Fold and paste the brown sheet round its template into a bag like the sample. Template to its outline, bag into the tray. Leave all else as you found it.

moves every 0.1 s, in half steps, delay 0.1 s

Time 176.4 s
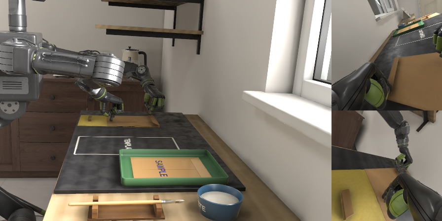C514 R445603616512598513566482573000t521544580i519541620m506543574r490540567l478539560e455541523 L488600641497596472434519572000t521457580i519462620m506456574r490460566l478461560e406551700

Ri498510504 L490538460i498492504
Ri498510505 L490536460i498490505
Ri498510505 L489536462i497487506
Ri498510505 L489536470i497485507
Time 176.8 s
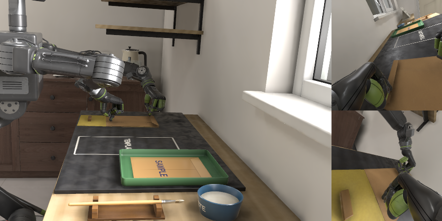C514 R445604616512598513566482573000t521544580i519538619m506543574r490540567l478539560e455541523 L489601635496596472434519573000t521457581i520466618m506456574r490460566l478461560e408551698

Ri498509505 Li497484506
Li496483506
Li496481507
Ri498510504 Li496482505
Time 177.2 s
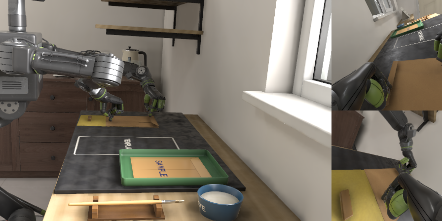C514 R445603616512598513566482573000t521544580i519536619m506543574r490540567l478539560e455541523 L488600634496596472434519573000t521458581i519460622m506456574r490460566l478461560e409551697

Ri498509504 L491538485i496482505
Ri498510504 L492538475i496481505
Ri498511505 L493538465i496482505
L493536457i496482504
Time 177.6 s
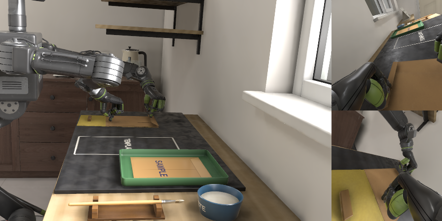C514 R445604616512598513566482573000t521544580i519536619m506543574r490540567l478539560e455541523 L488601632497596472434519572000t521457581i518456623m506456574r490460566l478461560e409551697

L491536454i496481504
L489536454i496483503e513506483
L489534456i497484503e513504483
L489534456i497487502e513508481
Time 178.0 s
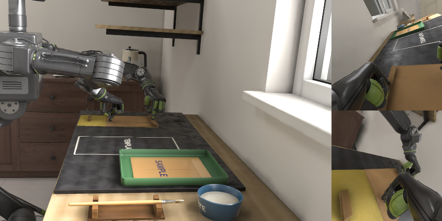C514 R445604616512598513566482573000t521544580i519536618m506543574r490540567l478539560e455541523 L489601626497596471434520572000t521456580i516447626m506456574r490460566l478461560e411551694

L488534458i497488501e513510481
L490534468i498494501
hold
Li499497500
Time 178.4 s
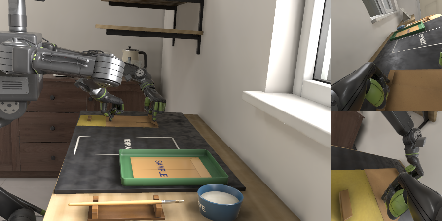C514 R445604616512598513566482573000t521544580i520536618m506543574r490540567l478539560e455541523 L489601621498596471433520572000t521456580i515440628m506456574r490460566l478461560e413550692

Li499500500
L488532482i500503499
L488534474i500506499
Ri497512506 L489532464i500505499
